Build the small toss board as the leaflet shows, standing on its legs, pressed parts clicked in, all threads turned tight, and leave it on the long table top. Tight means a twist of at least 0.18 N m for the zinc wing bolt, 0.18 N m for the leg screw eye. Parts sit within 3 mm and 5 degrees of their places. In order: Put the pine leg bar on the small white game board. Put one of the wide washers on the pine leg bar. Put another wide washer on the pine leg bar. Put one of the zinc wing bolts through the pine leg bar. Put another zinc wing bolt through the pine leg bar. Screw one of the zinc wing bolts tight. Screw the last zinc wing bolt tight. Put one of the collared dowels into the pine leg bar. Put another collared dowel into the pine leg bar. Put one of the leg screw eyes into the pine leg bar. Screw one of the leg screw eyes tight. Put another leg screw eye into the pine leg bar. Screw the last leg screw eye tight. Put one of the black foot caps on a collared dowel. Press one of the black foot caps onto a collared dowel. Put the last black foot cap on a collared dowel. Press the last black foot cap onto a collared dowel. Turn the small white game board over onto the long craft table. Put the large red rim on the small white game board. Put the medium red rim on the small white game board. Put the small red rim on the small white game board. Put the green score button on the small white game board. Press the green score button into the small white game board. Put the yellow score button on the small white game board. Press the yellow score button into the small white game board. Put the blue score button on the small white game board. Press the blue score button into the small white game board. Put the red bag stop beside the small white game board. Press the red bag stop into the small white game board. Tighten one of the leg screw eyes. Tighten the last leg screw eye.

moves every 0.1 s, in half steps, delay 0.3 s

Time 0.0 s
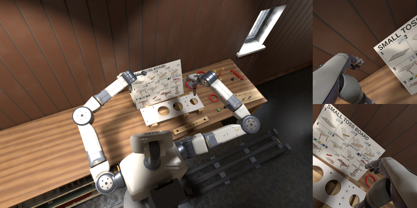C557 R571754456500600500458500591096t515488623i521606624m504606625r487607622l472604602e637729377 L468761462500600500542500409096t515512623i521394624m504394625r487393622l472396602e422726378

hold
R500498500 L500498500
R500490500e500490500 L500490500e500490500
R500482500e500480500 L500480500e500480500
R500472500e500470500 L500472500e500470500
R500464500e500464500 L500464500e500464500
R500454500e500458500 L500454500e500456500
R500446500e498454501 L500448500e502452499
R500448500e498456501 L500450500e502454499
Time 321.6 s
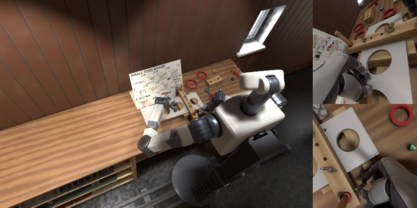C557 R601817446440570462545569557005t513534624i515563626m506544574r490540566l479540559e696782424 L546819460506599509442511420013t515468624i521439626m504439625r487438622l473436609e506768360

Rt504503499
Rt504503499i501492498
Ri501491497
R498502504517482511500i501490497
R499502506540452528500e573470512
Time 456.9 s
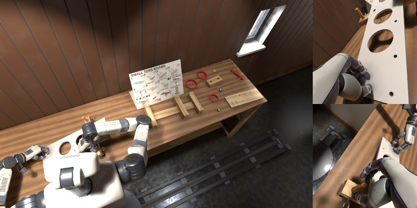C557 R420799361529595513412532464034t515522624i524572626m507572625r490540566l478539560e496775396 L338830362526596515451526417013t515466624i521438625m504439625r488438621l473436609e324790256

R491466501499502503500 L502508499t501505501
R494458506499506503500 L501508497
R511450531500520507500 L501506497
R531442561502536513500 L499506496t500505502
R549438585502550518500 L499504496t500506502
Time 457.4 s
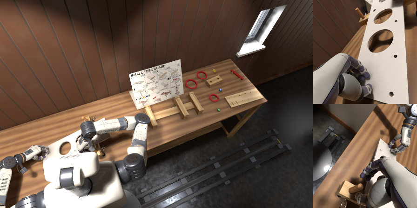C557 R419794362528595512412531465034t515522624i524572626m507572625r490540566l478539560e494773397 L338830362526596515451526417013t515467624i521438625m504439625r488438621l473436609e324790256

R557438594500556519500 L499504496
R557438597500558519500 L498504497498500501500
R558436598503558519500
R557436597503558519500 L498502497
R556438595503558519500 L497502495500498500500t499503500
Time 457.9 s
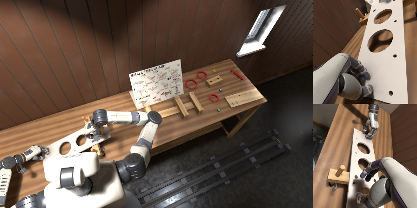C557 R428778379518598504402518501034t515522624i524572626m507572625r490540566l478539560e510766398 L337830361526596515451526417015t515468625i521438625m504439625r488438621l473436609e324789256

R547450579501548516500 Lt499502500
R535464556501534512500 L497500499t499500500
R517482529502518506500 L498498501
R505494511 Lt500497499
Lt500497499
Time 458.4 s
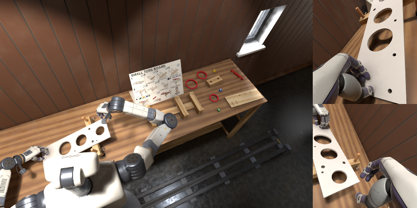C557 R441764401503600500411502546034t515522624i524572626m507572625r490540566l478539560e532758391 L337830361525596514452525416018t515471625i521438625m504439625r488438621l473436609e323789255

L499498498t500497499
R500500500
L500498500
hold
hold
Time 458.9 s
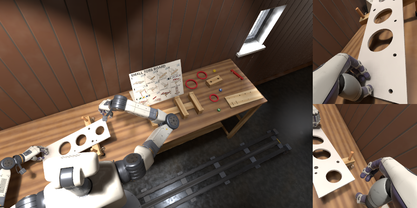C557 R443762404501600501414500551034t515522624i524572626m507572625r490540566l478539560e534756390 L336830361525596514452525416015t515468624i521438625m504439625r488438621l473436609e323789255

L500500500
hold
L500498500
hold
L497492499
L496484498
L498464497498498501500
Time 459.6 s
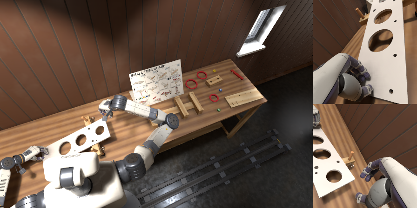C557 R443762404501600501414500551034t515522624i524572626m507572625r490540566l478539560e534756390 L336829361525596514452525416014t515468624i521438625m504439625r488438621l473436609e323789255

L503444498498496504500
L512416499494490509500
L526394502491482511500
L535378503489478512500
L539374505489478512500
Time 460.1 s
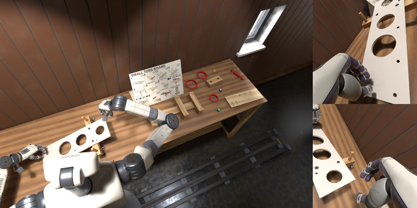C557 R443762404501600501414500551034t515522624i524572626m507572625r490540566l478539560e534756390 L336820360523596514453523415014t515468624i521438625m504439625r488438621l473436609e321785254

L538372506489478512500
L537374505489478512500
L537374505489478512500
L537378505489478512500
L529398505489482509500
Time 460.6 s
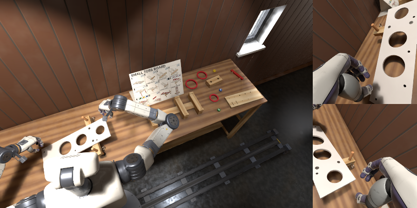C557 R443762404501600501414500551034t515522624i524572626m507572625r490540566l478539560e534756390 L345789361510599508468510406014t515468624i521438625m504439625r488438621l473436609e312773259

L521428503493488507500
L513460501495494503500
L504484499
hold
L500500500500500500500
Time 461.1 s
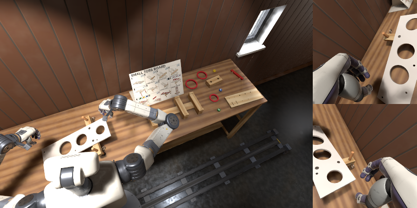C557 R443762404501600501414500551034t515522624i524572626m507572625r490540566l478539560e534756390 L352764361500600501482500402014t515468624i521438625m504439625r488438621l473436609e308765282

hold
hold
hold
hold
R501500497
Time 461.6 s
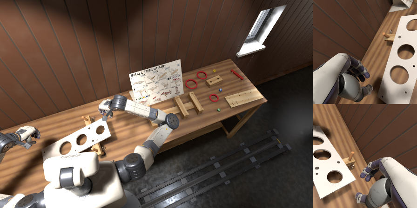C557 R443762404501600501414500551034t515522624i524572626m507572625r490540566l478539560e534756390 L352763361500600500483500401014t515468624i521438625m504439625r488438621l473436609e308764285

hold
hold
hold
hold
hold
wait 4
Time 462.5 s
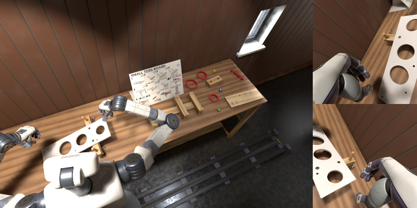C557 R443762404501600501414500551034t515522624i524572626m507572625r490540566l478539560e534756390 L352763361500600500483500401014t515468624i521438625m504439625r488438621l473436609e308764285

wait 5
R500494500e504488499 L500494500e500494500
R500480500e504474499 L500482500e500482500
R500464500e500464500 L500464500e501468502
R502452499e497456502 L500452500e499456503
R502448499e497454502 L500448500e499454506
R500454500e498456501 L500454500e499456503
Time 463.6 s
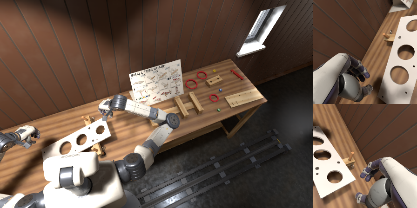C557 R443760404501600501414500551034t515522624i524572626m507572625r490540566l478539560e535754390 L352761361500600500483500401014t515468624i521438625m504439625r488438621l473436609e308762285

R498456501e498456501 L500456500e500458500
R500460500e500458500 L500460500e501458497
R500456500e500456500 L500456500e500456500
R500456500e500456500 L500456500e500456500
R500458500e500456500 L500458500e500458500
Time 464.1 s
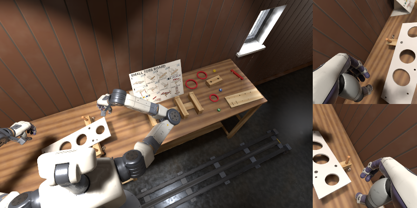C557 R443748404501600501414500551034t515522624i524572626m507572625r490540566l478539560e534743391 L352749361500600500483500401014t515468624i521438625m504439625r488438621l473436609e308751286

R500468500e503462498 L500466500e501462494
R500480500e504472495 L500480500e502474492
L500494500
hold
hold
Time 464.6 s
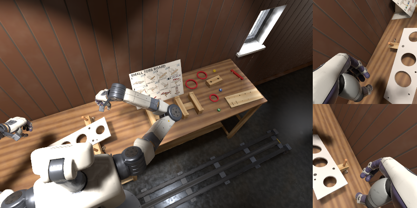C557 R443737404501600501414500551034t515522624i524572626m507572625r490540566l478539560e534732390 L352738361500600500483500401014t515468624i521438625m504439625r488438621l473436609e308740286

hold
hold
B500499500
B500495500
B500488500
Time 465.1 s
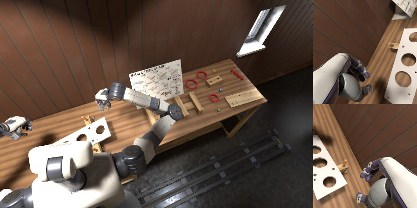C557 R443737404501600501414500551034t515522624i524572626m507572625r490540566l478539560e535730390 L352738361500600500483500401014t515468624i521438625m504439625r488438621l473436609e308739285

B500479500
B500470500
B500462500
B500455500
B501450500
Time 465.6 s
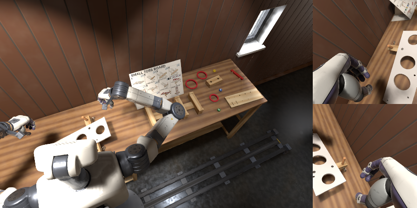C557 R448736406501600501414501551034t515522624i524572626m507572625r490540566l478539560e539730392 L357738364500600500483500401014t515468624i521438625m504439625r488438621l473436609e313739287

B501444500
R502502503 B500440500
B500435500
B500433500
B500432500
